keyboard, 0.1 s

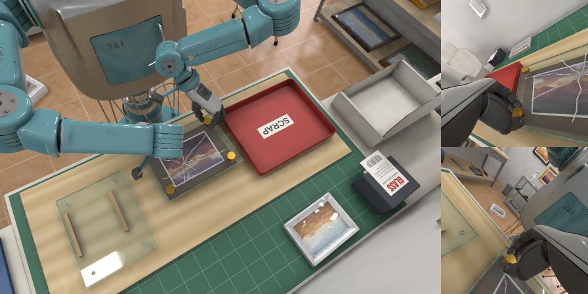R -155 704 337, 1 100 0, -64 0 77, 17, tips 15 31 124, 24 62 125, 6 63 125. L 5 704 437, 0 100 0, -95 0 32, 17, tips 13 -31 124, 24 -61 126, 6 -63 125. Base. Camera 768, 6 89 45, 100 -6 0

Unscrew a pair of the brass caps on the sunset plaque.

R> d1 s1 e1 x14 thumb 1 -8 3 index 1 3 0 middle 0 3 2 L> d1 w1 x14 thumb -3 8 2 index 1 -5 2 middle 0 -3 1
